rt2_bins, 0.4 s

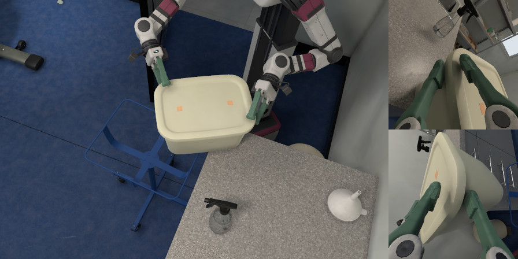R 526 220 1068, 3 93 -37, 7 -37 -93, 42. L 303 463 1070, 73 62 -28, 46 -15 87, 23. Camera 793 973 2144, -23 -44 -87, -91 41 4

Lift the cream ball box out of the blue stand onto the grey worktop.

0 128 120 132 128 128 128 147 128 135 128 128 128 123 255
